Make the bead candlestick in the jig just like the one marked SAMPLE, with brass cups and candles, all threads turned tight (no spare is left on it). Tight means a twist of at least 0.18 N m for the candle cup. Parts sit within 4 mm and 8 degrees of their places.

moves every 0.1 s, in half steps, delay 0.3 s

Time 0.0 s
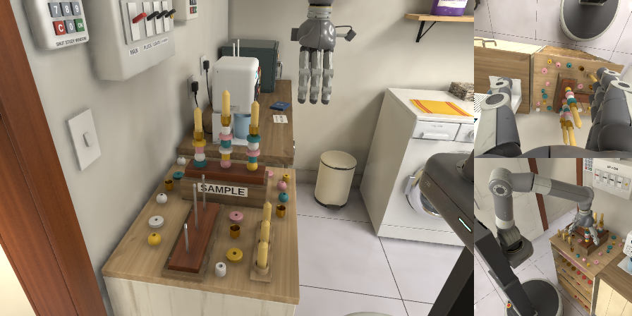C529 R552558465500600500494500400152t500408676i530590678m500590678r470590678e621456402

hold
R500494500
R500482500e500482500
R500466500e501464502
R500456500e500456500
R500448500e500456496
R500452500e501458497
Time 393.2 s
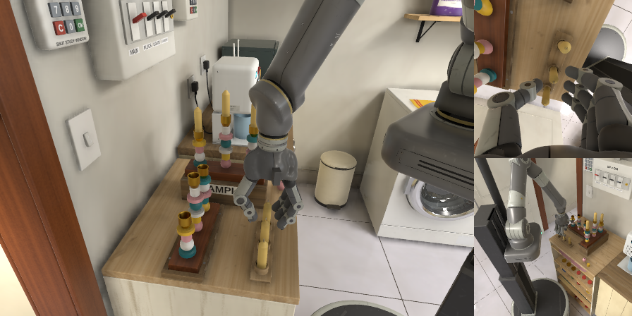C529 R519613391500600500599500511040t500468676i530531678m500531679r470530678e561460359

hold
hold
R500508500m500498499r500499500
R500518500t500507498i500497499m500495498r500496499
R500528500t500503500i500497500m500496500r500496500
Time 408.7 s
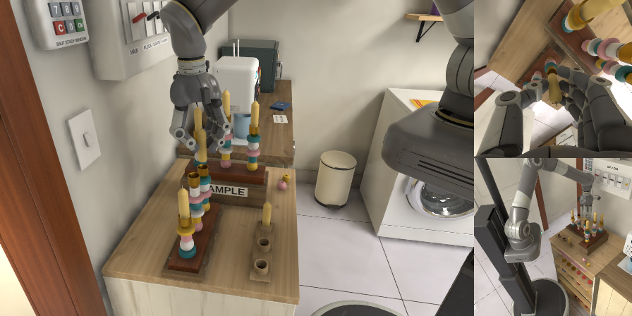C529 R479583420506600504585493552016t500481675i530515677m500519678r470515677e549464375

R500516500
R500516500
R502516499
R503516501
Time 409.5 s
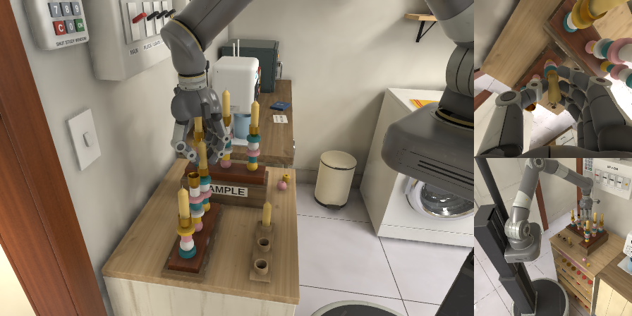C529 R479591420506600505585492552016t500480675i530515677m500519678r470515677e546468374

hold
Rt500505499m500493498
Rt500502500m500497500
Rt500499500i500501500m500501500r500501500
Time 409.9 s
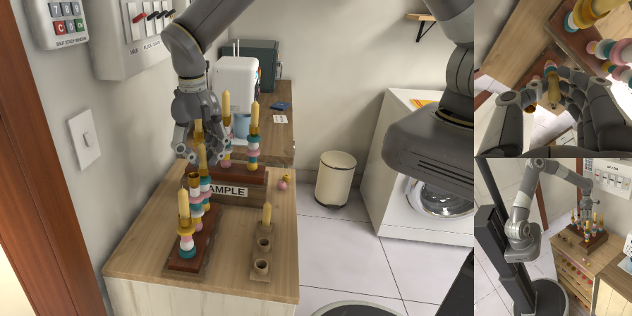C529 R479591420506600505585492552016t500480675i530515677m500519678r470515677e546468374

Rt500497500i500503500m500502500r500503500
Rt500496500i500504500m500503499r500504500
Rt500495500i500505500m500504499r500505500
Rt500494500i500508501m500505500r500507501
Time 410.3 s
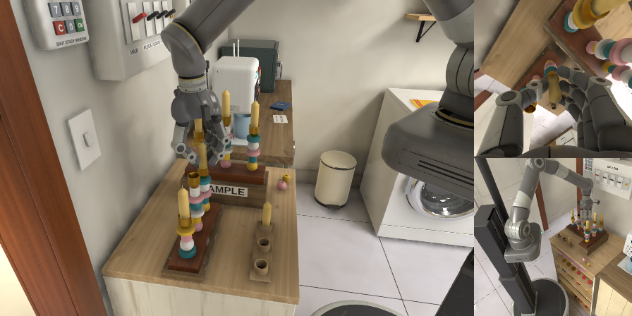C529 R479591420506600505585492552019t500479676i530516677m500521679r470516677e546468374

Rt500495500m500503500r500507501
Ri500505501
Ri500503500
Rt500499500
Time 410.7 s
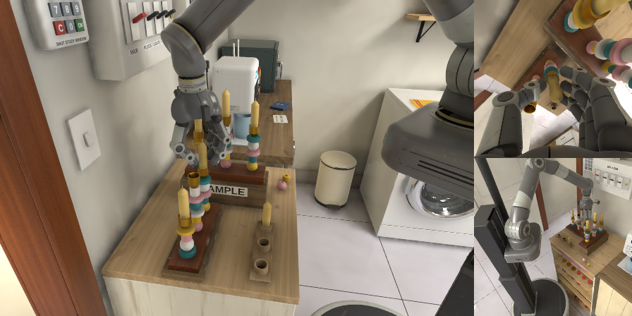C529 R479591420506600505585492552029t500474676i530523678m500526678r470523677e546468374

R501494502
R503484501r500501500
R503476501
R502468499
R500458500
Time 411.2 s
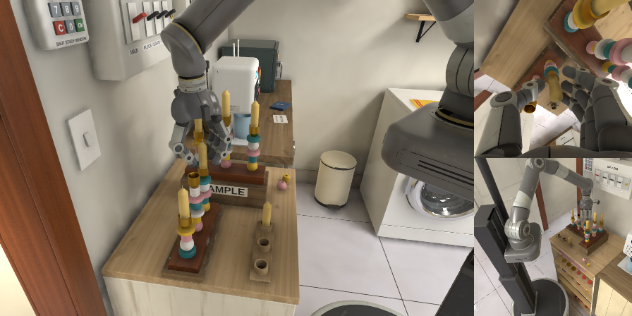C529 R479590420506600505585492552031t500472676i530526678m500526678r470525678e547467374

R502452499
R505454497498498501500
R512462493
R523470488497498504500
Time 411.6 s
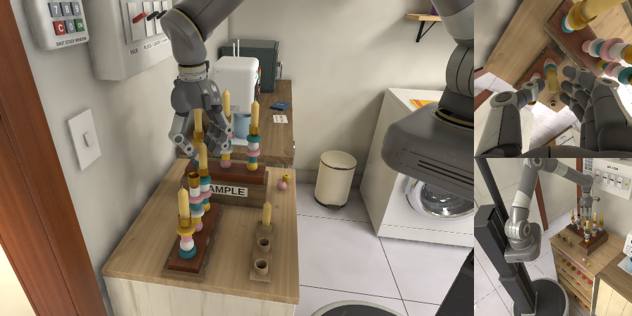C529 R480582420506600505585492552031t500472676i530526678m500526678r470526678e551463374

R535480481496498505500
R552500479496498505500
R566524478496498505500
R575548478
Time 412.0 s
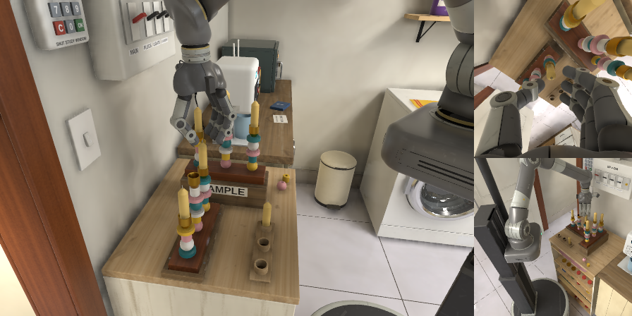C529 R483575417504600504584495553031t500472676i530526678m500526678r470526678e558456374

R578564481498500501500
R577572483498502501500e506496494
R575576487498502501500e498502496
R570578487498502501500
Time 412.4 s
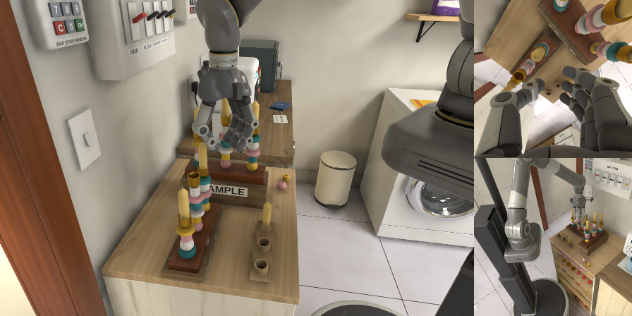C529 R498582412501600501584499554031t500472676i530526678m500526678r470526678e565451374

R566580487
R554576491500502500500
R540566494
R520544496
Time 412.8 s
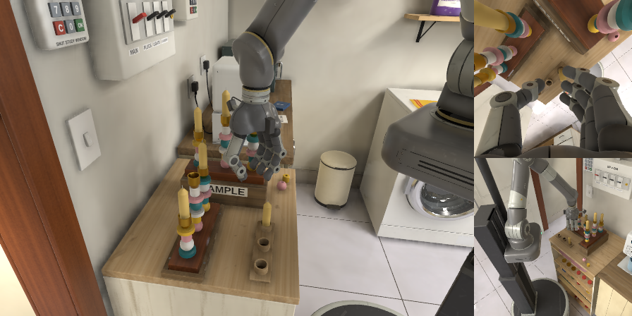C529 R514599409500600500585500553031t500472676i530526678m500526678r470526678e563452375

R508524498
R502510499
R500504500
R500502500
